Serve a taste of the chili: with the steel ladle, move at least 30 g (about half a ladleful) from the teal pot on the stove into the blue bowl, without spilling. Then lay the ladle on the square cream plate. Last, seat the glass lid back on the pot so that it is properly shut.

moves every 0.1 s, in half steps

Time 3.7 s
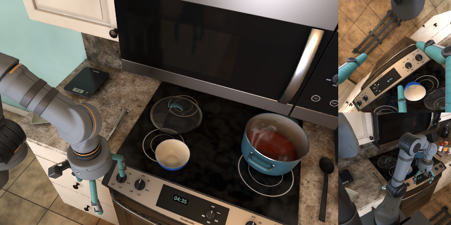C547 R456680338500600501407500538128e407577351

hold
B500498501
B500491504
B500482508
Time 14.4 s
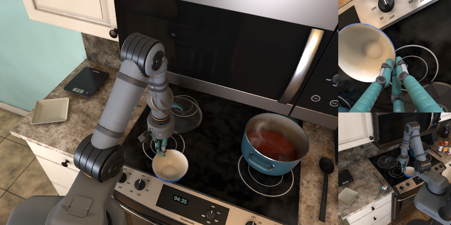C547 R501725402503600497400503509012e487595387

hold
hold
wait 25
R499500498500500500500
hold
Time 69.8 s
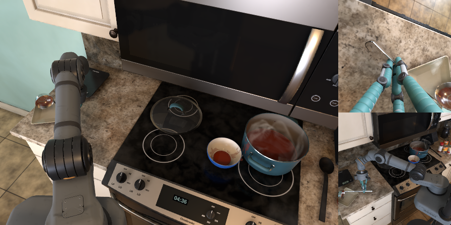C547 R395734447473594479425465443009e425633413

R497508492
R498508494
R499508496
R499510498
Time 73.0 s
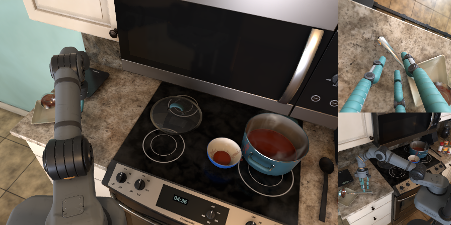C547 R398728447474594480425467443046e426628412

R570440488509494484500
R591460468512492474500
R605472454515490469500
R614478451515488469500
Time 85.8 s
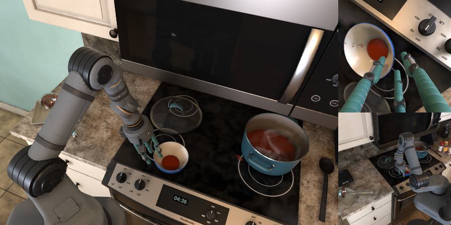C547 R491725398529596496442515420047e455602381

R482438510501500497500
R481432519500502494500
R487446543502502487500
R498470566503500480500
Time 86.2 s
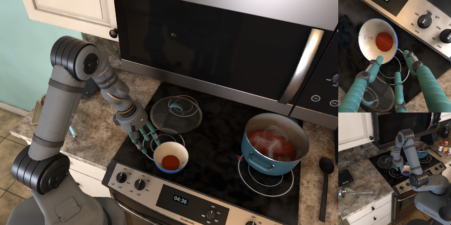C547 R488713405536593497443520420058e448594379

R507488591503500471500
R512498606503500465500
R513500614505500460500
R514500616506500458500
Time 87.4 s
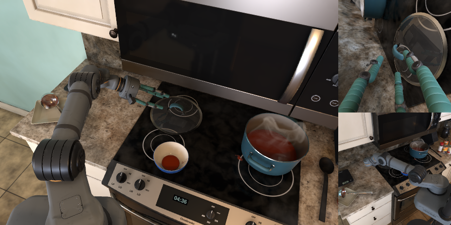C547 R502716468588548506474557422059e435646414

R526512514503496497500
R510504505
hold
R500500500500500500500
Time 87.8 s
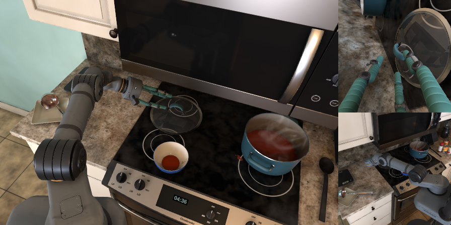C547 R504717469588547508476558422058e437649414

hold
hold
hold
hold
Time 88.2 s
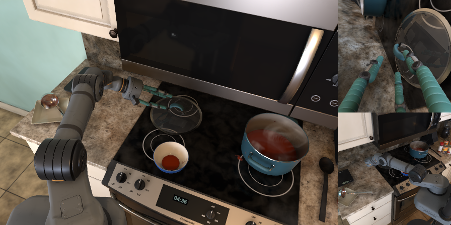C547 R505717469588547507476558422059e437649414

R515510501
R534520499
R544524497
R542522498
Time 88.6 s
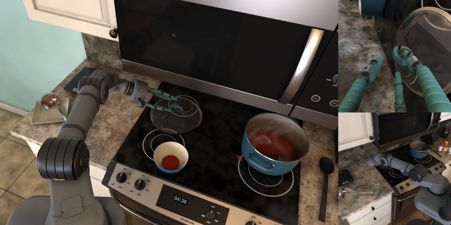C547 R512721468588547507475558422059e441652414

R539522497
R535518498
R523512498
hold
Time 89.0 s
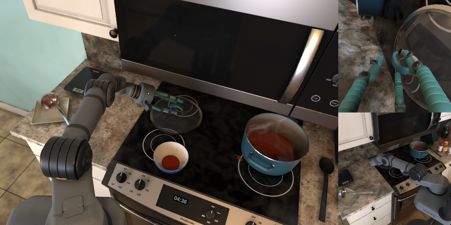C547 R518724468588547507476558422059e446655414

hold
hold
R500500500500500500460
R502500499500500500460
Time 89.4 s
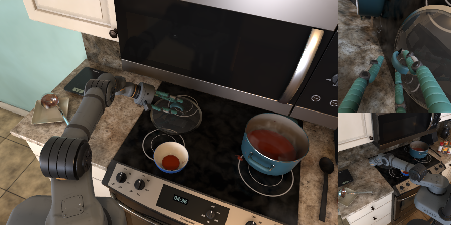C547 R518724468588547508476558422056e446655414

R500500500500500500460
R498500501500500500460
R500500500500500500460
R502500499500500500464
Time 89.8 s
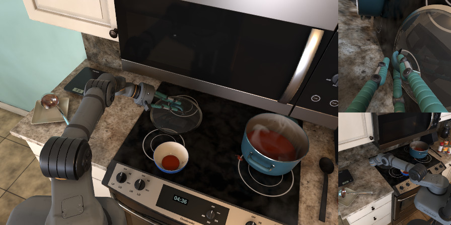C547 R518724468588547508476558422023e446655414

hold
R500500500
hold
hold
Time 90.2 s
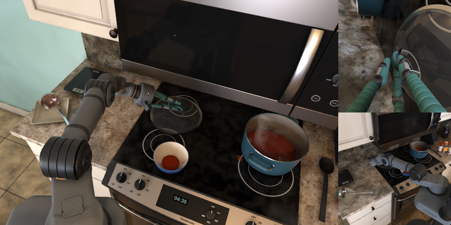C547 R518724468588547508476558422022e446655414

R500500500
hold
hold
R499488496e495490498
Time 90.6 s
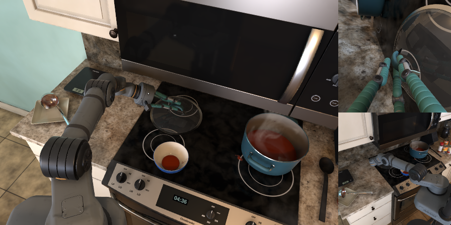C547 R518724468588547508476558422022e446655414

R497474492e490478497
R495464493
R493464492
R496476495
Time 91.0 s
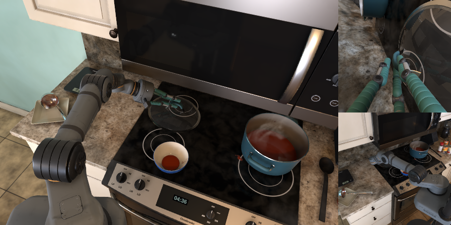C547 R517718466588547508476558422021e444649413

hold
hold
hold
R492478490499498498500
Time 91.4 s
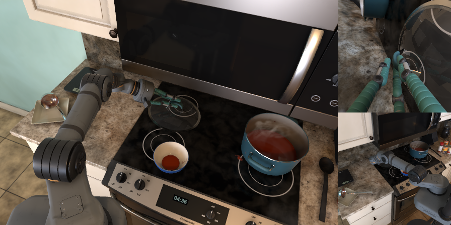C547 R517717466588547508476558422021e444648413

R486460479499496498500
R473448467500490500500
R466442457502486499500
R462438446499484498500
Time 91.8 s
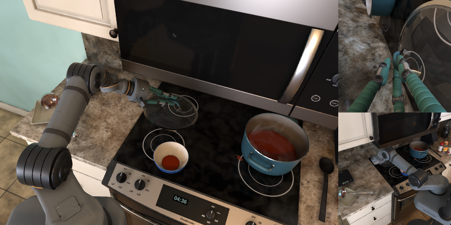C547 R511706459587547517484559421021e439632407

R468436439499482498500
R485436433499484503500
R500436428498488505500
R518438426496492506500
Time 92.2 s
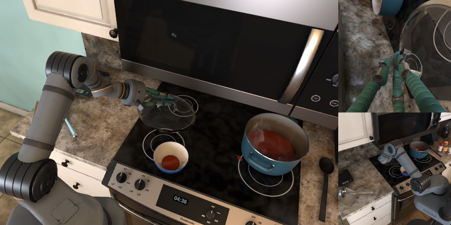C547 R507693444582550529493558419021e436611390

R532442427496494506500
R543446430496496508500
R551450433496498508500
R560454434494500508500
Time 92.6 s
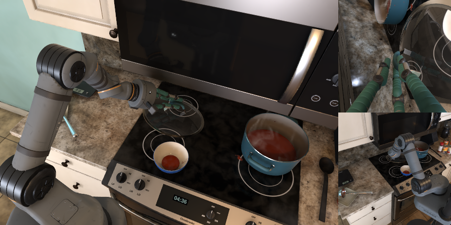C547 R516682429577556531493556417021e441596374

R564456435494502508500
R567460438494502508500
R568462440493504509500
R570464441493504509500
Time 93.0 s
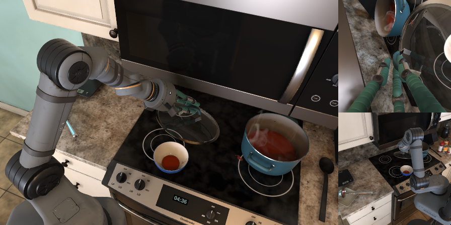C547 R530673415572564527487551415021e447587364

R571468443494504508500
R576470444496502508500
R575472448496498508500
R578476451498496507500
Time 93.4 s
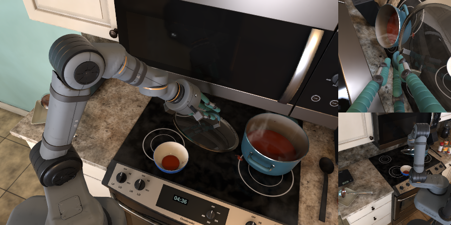C547 R546667403567569526484548414021e456581358

R581480454498494505500
R585484457499490503500
R588490460503484501500
R588496467506480498500
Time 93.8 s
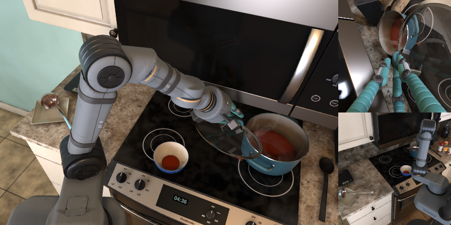C547 R566665395562570535492550414021e471579354

R584502474505478496500
R581508484506474494500
R583516490509470490500e592552478
R582524497513466489500
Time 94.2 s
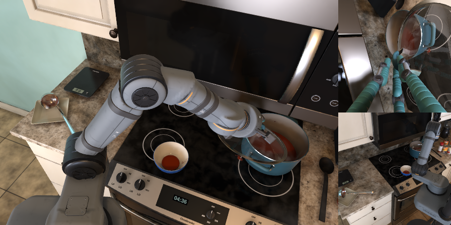C547 R584668393556564553515556418021e490587350

R575526501514464486500
R572530506516462484500
R570536511516462484500
R565540517516462486500
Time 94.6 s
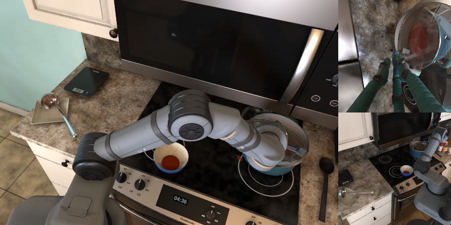C547 R600675394543550575544561434021e515603343

R560540519516464486500
R550532527515474488500
R541524537509484490500
R528514543504492494500
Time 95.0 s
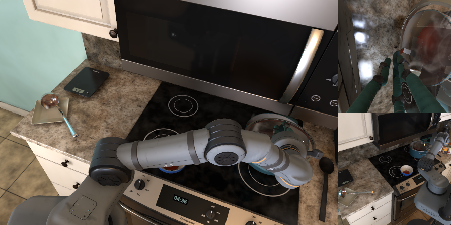C547 R611681401530540586560562450021e536621339

R522508543
R521506541502500499500
R518504540
R518504538
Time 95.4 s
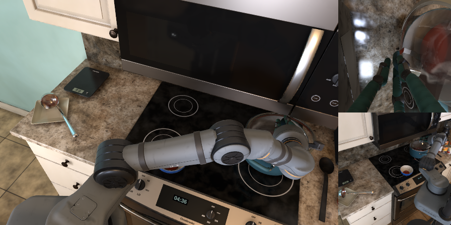C547 R616683410530540587561562451021e540627343

R516502534
R507500521
R502498506
hold
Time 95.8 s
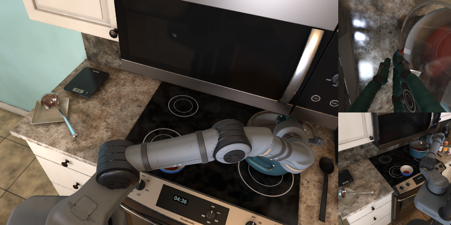C547 R618684413530540587561562451021e542629345

hold
R499502498505500502500
R499504496508500506500
R501506496508500506500
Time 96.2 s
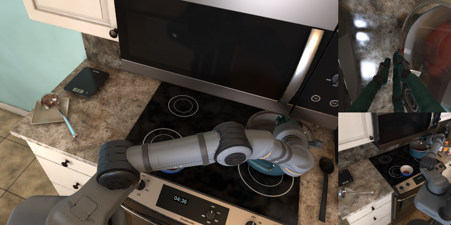C547 R618685413529538588559565453021e543631344

R501504496508500506500
R499506496508500506500
R499506496508500506500
R499506496508500506500
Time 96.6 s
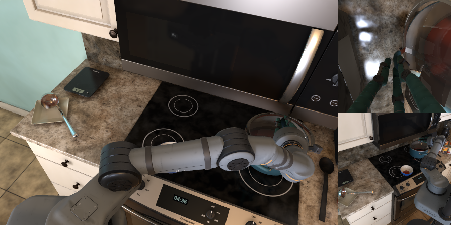C547 R618686412527533590556571457020e545634343

R499506496506500506500
R499502498503500503500
hold
hold
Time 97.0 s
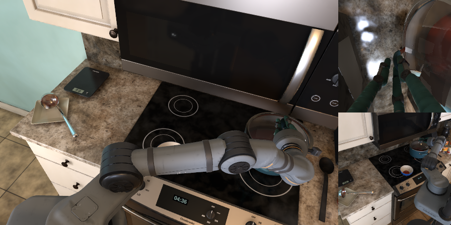C547 R618687412527531591554573459020e546636342

hold
hold
hold
R498502501
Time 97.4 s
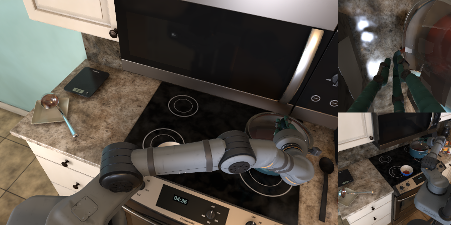C547 R618687412527531591554573459020e546636342

R499504503
R498506505
R499508504
R499510503
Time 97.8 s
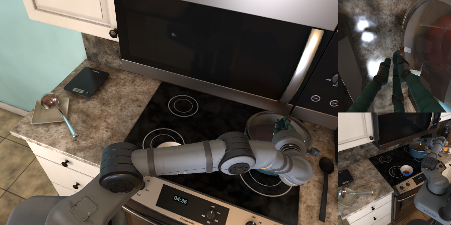C547 R618689413527530592554574460020e546637342

R500498500500500500500
hold
hold
hold
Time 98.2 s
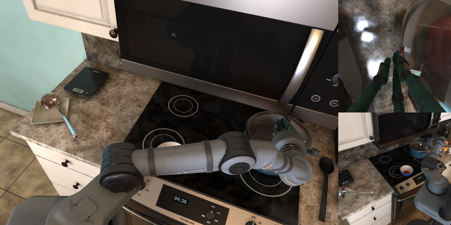C547 R618689413526530592553575460020e546637342

R500496500499500498500
hold
hold
R497498497
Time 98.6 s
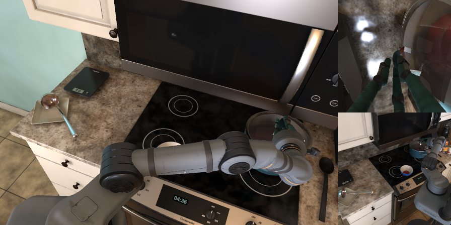C547 R618688413526531591553574460020e546637342

R496500495
R496502495
R498502494
R498504494
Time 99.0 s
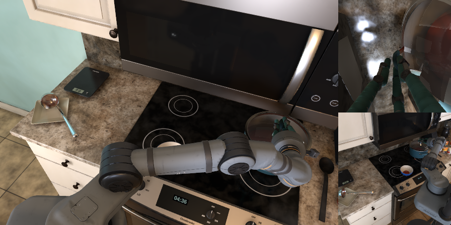C547 R617689412527530592553575460020e546637342

R500508494
R501510496
R501510497
R502510499
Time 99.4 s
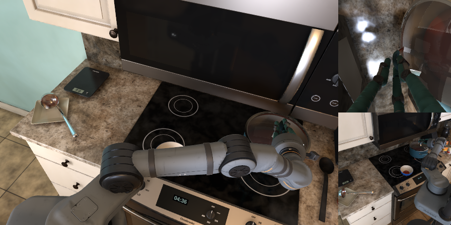C547 R617691411526530592552576461020e547639341

R503510501
R501508502
R500498500499500498500
hold
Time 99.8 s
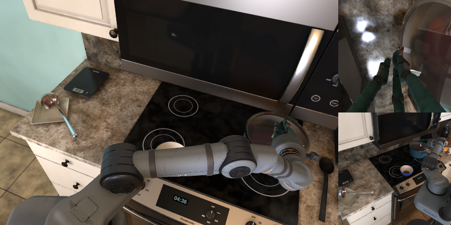C547 R617691411526530592552576461020e547639341

hold
hold
hold
hold
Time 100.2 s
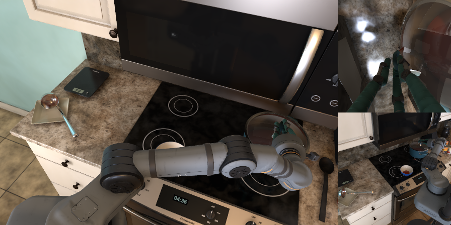C547 R617691411526530592552576461020e547639341

R499500503497500497534
hold
hold
hold
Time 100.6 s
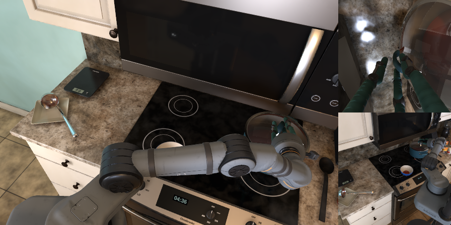C547 R617691411526530592553574460040e547639341

hold
hold
hold
hold
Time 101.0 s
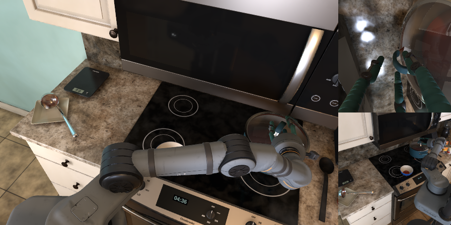C547 R617691411526531591553574460055e547639341

hold
hold
hold
hold
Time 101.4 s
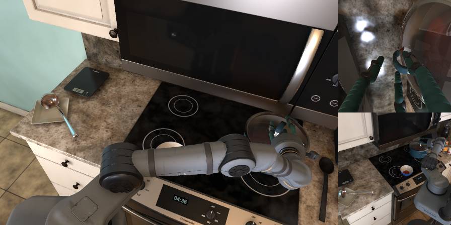C547 R617691411526531591553574460055e547639341

R502502499
hold
hold
hold
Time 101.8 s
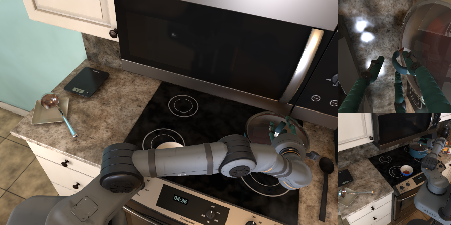C547 R618691411526531591553574460055e547639341

R494494483
R489488464
R487484452
R486484448
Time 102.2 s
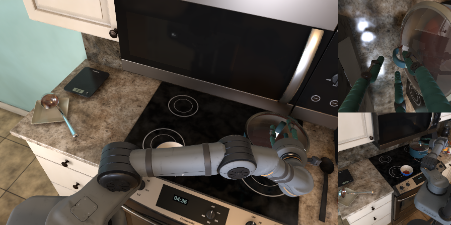C547 R615689403527530591553574460055e546635338

R481486445
R474488444
R466490440
R459492438
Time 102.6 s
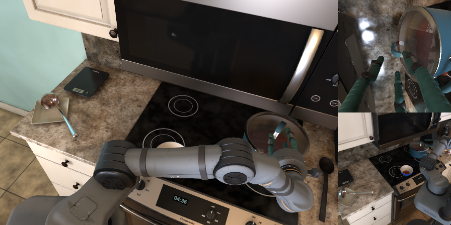C547 R610686392527530591553574459055e542629331

R455494439
R452496443
R457498450
R468498463
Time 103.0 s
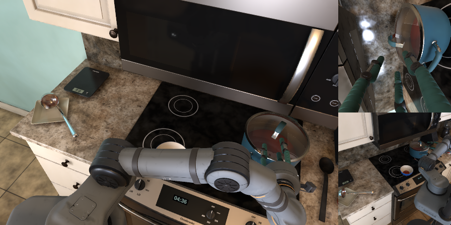C547 R599685379528530591553574459055e537623324

R483500481
R494502496
hold
R500500500
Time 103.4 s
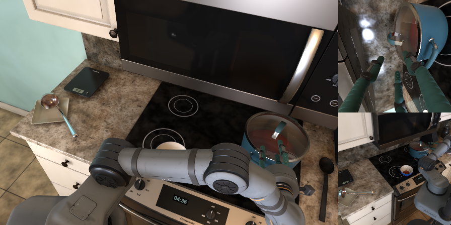C547 R598685377527530591554574460055e536622322

hold
hold
hold
hold
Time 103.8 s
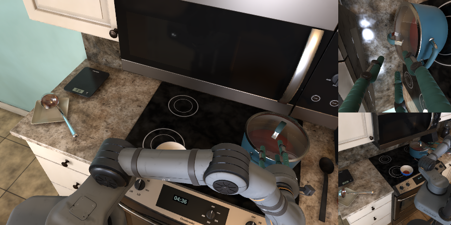C547 R597685377527530591554574460055e536622322

hold
hold
hold
hold
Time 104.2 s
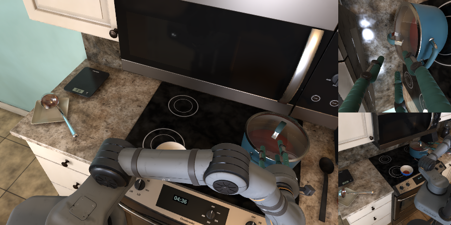C547 R597685377527530591554574460055e536622322

hold
hold
hold
hold
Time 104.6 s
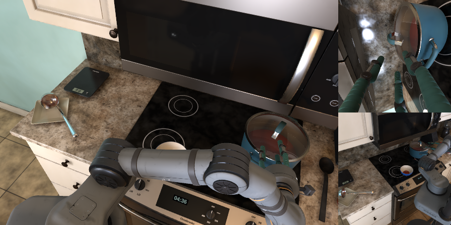C547 R597685377527530591554574460055e536622322

done
